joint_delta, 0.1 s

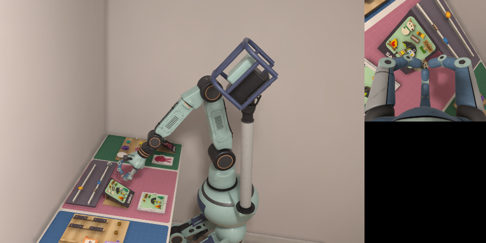R joints -1 1 132 9 1 78, 452 6 100, 56 1 -83, 7 -100 3, 16, tips 0 -17 132, 14 8 132, -13 8 133. Torso joints 164. Base. Camera 495 1226 1004, -22 -88 -43, -98 19 11

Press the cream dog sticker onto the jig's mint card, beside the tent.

R469493494363564662486t500501499i498497498m502499498 B500500500
